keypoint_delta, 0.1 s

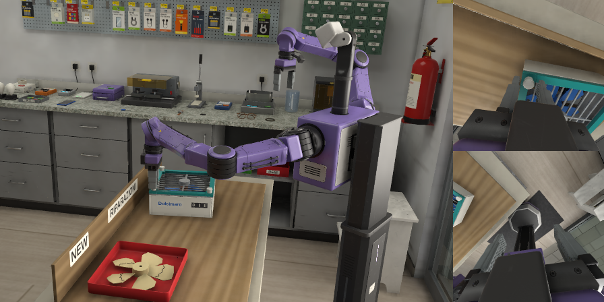R 267 336 2001, 0 100 0, 66 0 75, 94. L -241 651 1587, 0 100 0, 1 0 100, 34. Base. Camera 787, 1 31 95, 100 -5 0

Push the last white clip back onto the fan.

R500500500500500500500500500 L509464499501499539500499459 B500500500
